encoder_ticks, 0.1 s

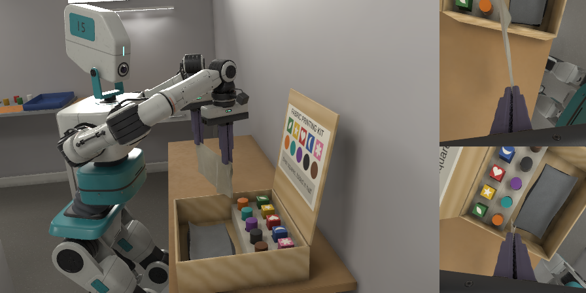R joints 117 36 -93 81 -70 106 104, 492 -210 240, 0 0 -100, -83 -56 0, 2. L joints 116 6 -82 85 -65 102 28, 378 -35 241, -1 0 -100, -83 -56 1, 2. Torso joints 268. Base. Camera 609 -1241 642, -12 94 -33, 99 11 -5
3378,2461,992,2973,1253,3253,3228,2,3363,2114,1117,3012,1314,3211,2362,2,268,0,0,2048

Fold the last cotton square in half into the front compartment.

3379,2459,991,2973,1252,3254,3228,5,3363,2116,1117,3014,1314,3211,2362,4,268,0,0,1991
